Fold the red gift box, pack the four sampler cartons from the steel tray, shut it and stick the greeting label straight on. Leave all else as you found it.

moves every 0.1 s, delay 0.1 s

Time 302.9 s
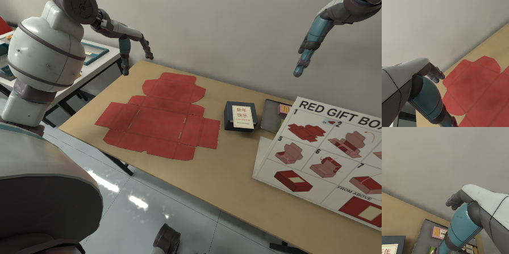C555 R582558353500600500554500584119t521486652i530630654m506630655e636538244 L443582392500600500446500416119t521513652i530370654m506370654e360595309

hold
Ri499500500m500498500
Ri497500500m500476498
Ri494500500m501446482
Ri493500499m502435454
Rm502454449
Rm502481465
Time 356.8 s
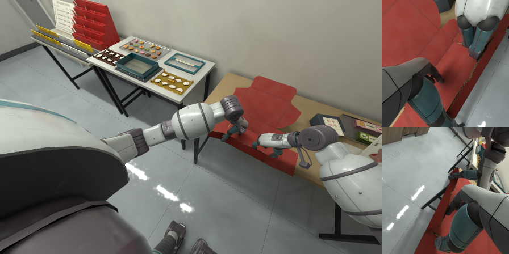C555 R588662327517598506418510557040t521517653i522599654m508554593e631610205 L556670356481598490415478453076t522509652i522381656m508446593e435634325

hold
Li503500500
hold
Li502499500
hold
R504502502 L497517500
R522502506500499502500 L494516501496505508500i503498500
R543501509501500504500i501500500 L491515502496509508500
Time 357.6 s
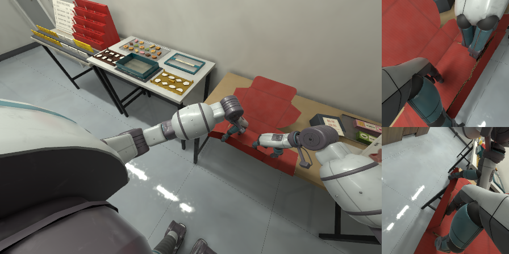C555 R590662328516599506418510556040t521516653i522600655m508554593e631609205 L556670356481598490414478454076t521509652i522379655m508446593e435633325

R555501502503503505500 L490514502496511508500
R553503491504507505500i499499499 L490513501496510508500t499500500i502501500
R548505484504512506500 L492512500
R543504484505515508500i499500500 L494512499496503507500t500499500
R539504490504517508500 Li502508502
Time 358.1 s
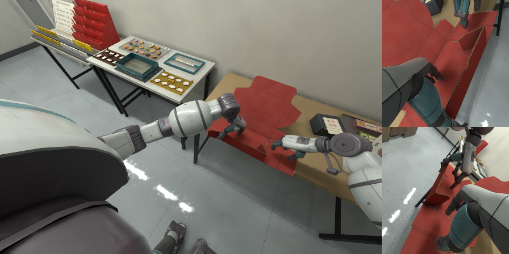C555 R612662324508599511425499566040t521516653i522599654m508554593e634606195 L552670357478597493409477465080t520509652i522371653m508446593e432631327

R537505497502518508500e502496480 Lt501500500i502510503
R537506505501519508500 Li502512504
R540507511501518508500 Li502513504
R540508523501515507500 Li502514504
R538510536500511507500 Li502515504
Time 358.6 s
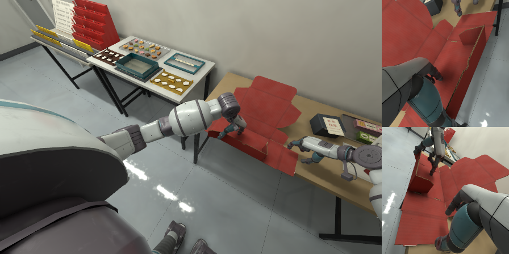C555 R631664325497599513450487585040t521516653i521600655m508554593e634604186 L552670356478597492409477466080t522509652i522372653m508446593e432631327

R531512547500507506500
R521513551500505504500 Lt500499500
R497512547500503502500 Li502515503
R475509536500501499500e491507530
R473503509502496496500e498503501
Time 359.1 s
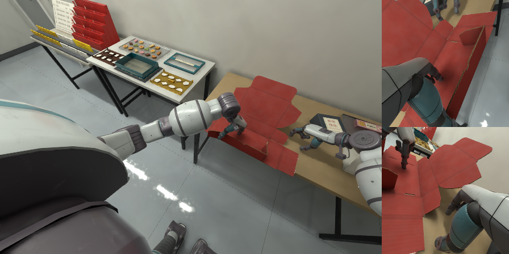C555 R638669348489598514460483590040t521516653i521600655m508554593e629611211 L553670356478597492409477466079t522509652i522373653m508446593e432631327

R484496484504492493500 Lt501500500e506497504
R489490472504488491500
R484485475503486490500
R478484484502484489500
R475487490501483489500i500499500
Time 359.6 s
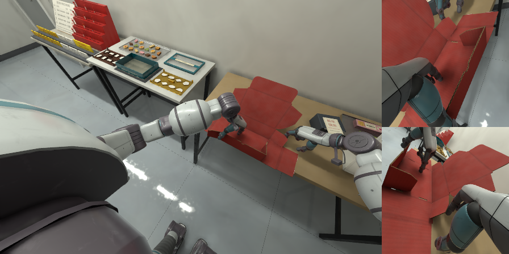C555 R630663339502598519441486579040t521517653i521599655m508554593e632608200 L552670357478597492409477466079t523509651i521374653m508446593e432631328

R472491497500483488500 Lt499500500
R470496501499484488500
R466499508498486488500i501501500
R464502514498489488500i501502500
R465507521499493489500i501503500 Lt500499500
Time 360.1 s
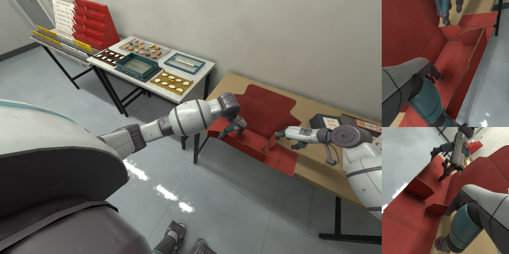C555 R615661341518596521421502561038t521517653i522597655m508554593e633607205 L553670357478597492409477466079t523509651i521373653m508446593e432631328

R470511524500497491500i500504500 Lt500499500
R479513525500499494500
R488512524500499496500 Li503514504
R494512522
R497513520500500498500
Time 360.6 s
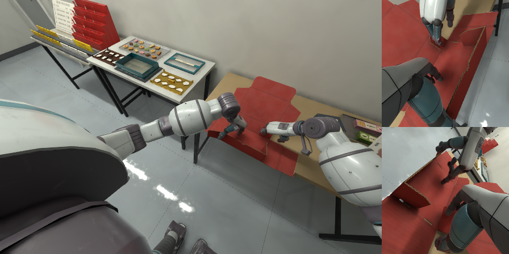C555 R606666352527594521420510559040t521517653i522599655m508554593e628611217 L553670357478597492409477466079t523509651i522374654m508446593e432631328

R499509513i499502500
R501502504501500500500
R511486493502498502500
R521472484502497503500 Li502514503
R529469477i500499500
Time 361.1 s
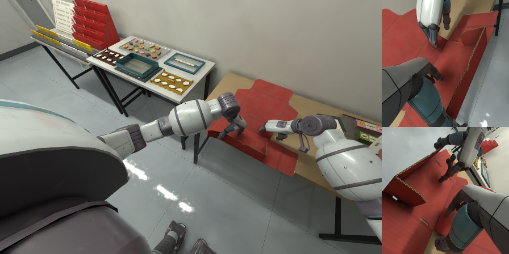C555 R610662352526594524418508557041t521517653i521601655m508554593e629609216 L553670356478597492409477466079t523509651i522374654m508446593e432631328

R528479472501499501500 L496513498
R520494464502500499500i500498500
R510506456503502498500t500498500i500501500e511491448
R504512451504503496500t500494500i500505500
R504509451506504494500t500491500i500509500
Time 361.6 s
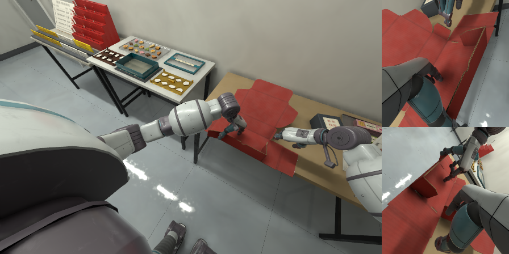C555 R617658335528592527419507558041t521516653i521601655m508554593e635604200 L553670356479597492409477466079t523509651i522374654m508446593e432631328

R506505452507506492500t500489500i500510500
R507501452508508490500t500489500i500511500
R507499453509509489500t500489500i500511500
R506499456509508489500t500491500i500509500
R504500472505505493500
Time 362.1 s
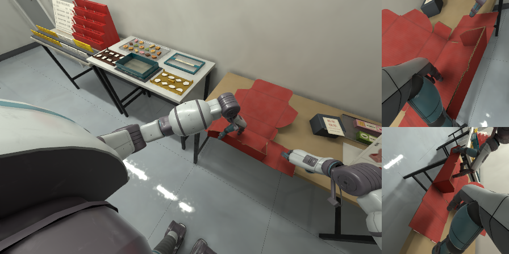C555 R621659308548580535430511570069t521497653i521620655m508554593e635595164 L553670357479597492409477466079t523509651i522374654m508446593e432631328

R502500490502502497500
hold
hold
R500502501
hold
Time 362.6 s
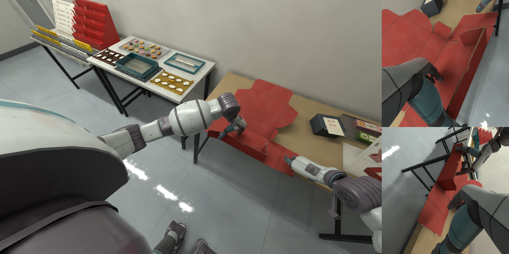C555 R622658305551578536431512572072t521495653i521621655m508554593e635594160 L553670356478597492409477466079t523509651i522374654m508446593e432631328

R500502500
R499502500
R499502500
R500501500
hold
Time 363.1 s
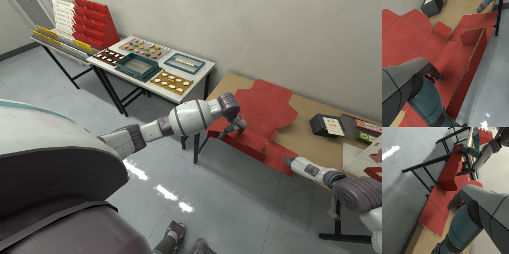C555 R621659305551578536431512572072t521495653i521621655m508554593e634594160 L553670357478597492409477466079t523509651i522374654m508446593e432631328

hold
hold
hold
hold
hold
hold
hold
hold
hold
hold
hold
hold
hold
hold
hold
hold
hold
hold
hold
Lt501500500
hold
hold
hold
hold
hold
Lt499499500
hold
hold
Li503514503
hold
hold
hold
hold
hold
hold
hold
hold
hold
hold
hold
hold
hold
hold
Lt499500500i502514503
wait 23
R499479504499502501500t500503500i500498500 L495514498
R498460509498505503500t500506500i500495500 L495515498
R496457517497510506500t500509500i500492500
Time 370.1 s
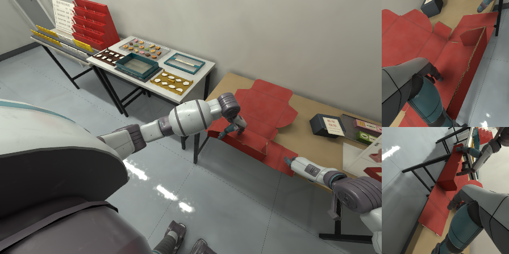C555 R621657305551579535432512572071t521496653i521620655m508554593e635593160 L553670357479597493409477466079t523509651i522374654m508446593e432631328

R494472523496515508500t500510500i500491500
R493483526495517510500t500511500i500490500
R494487527495518510500t500511500i500490500 L495515499i503514503
R494488527495518510500t500504500i500497500
R494489526495517509500t500507500i501493500m500500499
